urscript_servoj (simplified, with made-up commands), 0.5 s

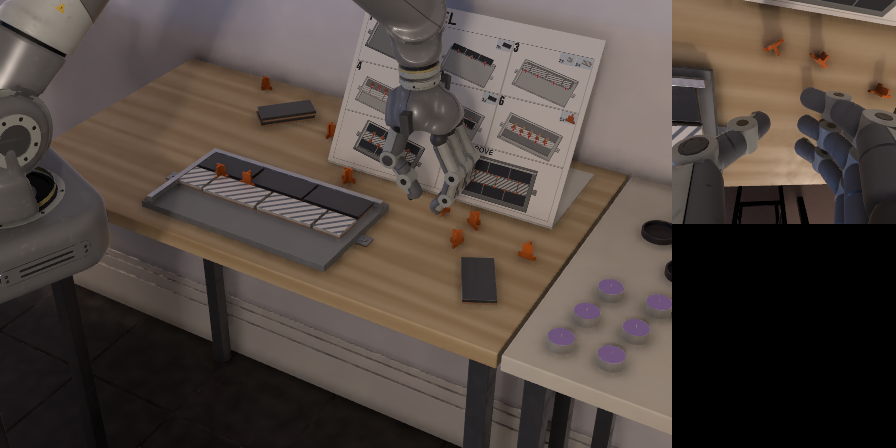R joints -7 42 -27 95 4 51 27, 643 -154 88, 5 -11 -99, 42 -90 12, 28, tips 0 -27 176, 30 25 178, 0 25 178, -30 24 178. Torso joints 745. Base. Camera -239 -1129 906, 49 67 -56, 80 -60 -2
servoj([-0.1248, 0.7293, -0.4629, 1.6601, 0.0673, 0.8842, 0.4630])
rq_move(208)
set_thumb([0.000, -0.027, 0.176])
set_index([0.030, 0.025, 0.178])
set_middle([0.000, 0.025, 0.178])
set_ring([-0.030, 0.024, 0.178])
set_torso([0.745])
set_base([0.000, 0.000, 0.0000])

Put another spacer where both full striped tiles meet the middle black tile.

servoj([-0.0774, 0.8798, -0.5044, 1.5160, 0.1310, 0.9236, 0.6141])
set_thumb([0.000, -0.026, 0.176])
set_index([0.030, 0.024, 0.178])
set_base([0.000, 0.000, -0.0003])
